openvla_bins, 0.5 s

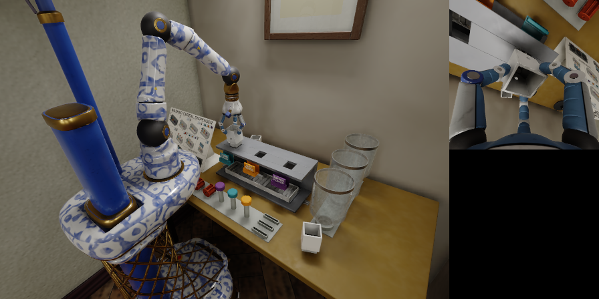R 41 -93 1052, 6 84 53, -74 -32 59, 58, tips 0 -34 146, 32 19 147, -34 19 146. Base. Camera 716, -8 -85 -52

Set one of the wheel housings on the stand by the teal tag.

132 136 131 130 117 145 77 128 128 128 127 128 127 128 128 128 128 128 128
